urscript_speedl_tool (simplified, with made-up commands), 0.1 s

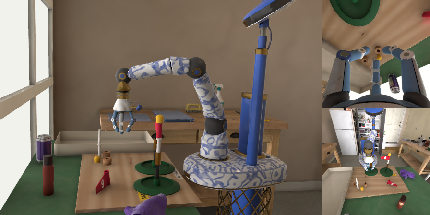R -165 329 1428, 0 100 0, -87 0 -50, 36, tips 0 -26 146, 22 13 146, -22 13 146. Base. Camera 521, 1 15 99, 100 -4 0

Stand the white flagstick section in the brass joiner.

speedl(in_tool([-0.053, 0.020, -0.009, 0.00, 0.00, -0.13]), a=5)
rq_move(191)
set_thumb([0.000, 0.000, 0.000])
set_index([0.000, 0.000, 0.000])
set_middle([0.000, 0.000, 0.000])
set_base([0.000, 0.000, 0.00])
